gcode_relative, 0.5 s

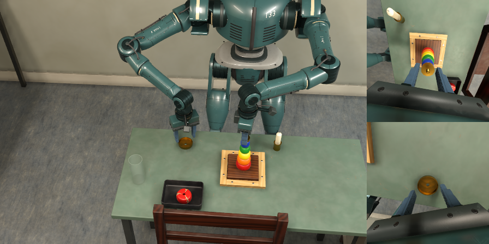R 392 -247 50, 0 0 -100, 45 -89 0, 62. L 506 -7 194, 1 1 -100, 99 -16 0, 41. Base. Camera 1668 -62 1464, -69 -10 -72, -11 99 -3

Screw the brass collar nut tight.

T2 G91 G1 X-0.1 Y-0.5 Z0.0 A0.2 B0.0 C-23.1 S23.6
